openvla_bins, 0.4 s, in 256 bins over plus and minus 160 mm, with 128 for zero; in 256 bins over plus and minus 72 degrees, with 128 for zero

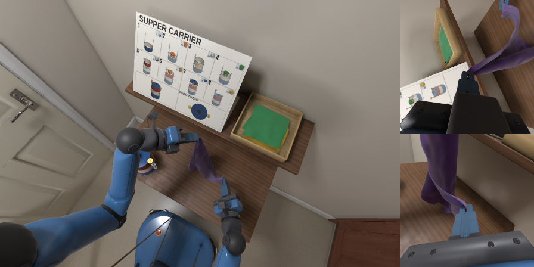R 97 203 796, -5 -68 74, 84 -43 -33, 2. L -22 15 680, 77 -2 64, -60 34 73, 2. Base. Camera 1037, 2 -40 -92

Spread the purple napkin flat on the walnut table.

149 125 109 125 142 121 8 123 130 137 123 123 110 9 128 128 128
